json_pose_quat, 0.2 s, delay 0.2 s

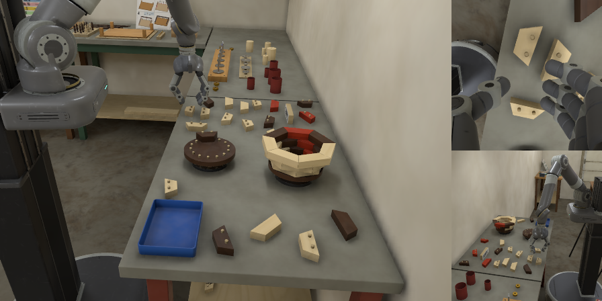R 416 400 88, 5 0 -100, 99 9 5, 45, tips 0 -36 176, 30 33 178, 0 33 178, -30 33 178. Base. Camera 394 -934 610, 11 86 -49, 99 -11 3
{"arm": {"position": [0.416, 0.400, 0.088], "rotation": [0.017, 0.673, 0.739, 0.017], "gripper": 0.045, "thumb": [0.000, -0.036, 0.176], "index": [0.030, 0.033, 0.178], "middle": [0.000, 0.033, 0.178], "ring": [-0.030, 0.033, 0.178]}, "base": [0.000, 0.000, 0.000]}

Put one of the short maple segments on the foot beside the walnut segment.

{"arm": {"position": [0.407, 0.451, 0.074], "rotation": [0.020, 0.767, 0.641, 0.015], "thumb": [0.000, -0.036, 0.175]}}
